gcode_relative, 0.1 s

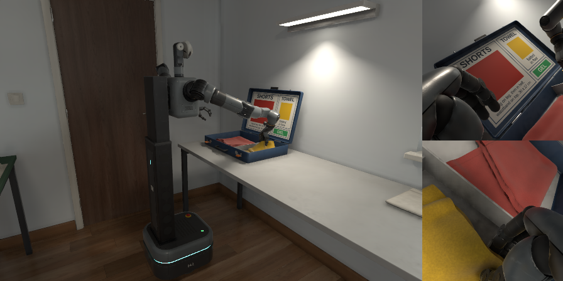R 631 -209 69, -1 -25 -97, -1 97 -25, 9, tips 17 36 122, 25 60 124, 6 62 123, -14 58 121. L 439 310 215, 51 -40 -76, -60 47 -65, 40, tips 16 -18 124, 26 -75 125, 6 -75 125, -15 -76 121. Base. Camera -612 -1503 561, 50 83 -26, 86 -51 0

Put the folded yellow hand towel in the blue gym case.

T1 G91 G1 X0.0 Y-1.3 Z0.4 A-0.3 B0.1 C0.0 S0.0
T1 M100 (thumb) -0.8 -6.3 2.1
T1 M100 (index) 0.4 3.8 1.1
T1 M100 (middle) 0.0 1.1 1.2
T1 M100 (ring) 0.1 2.8 0.3
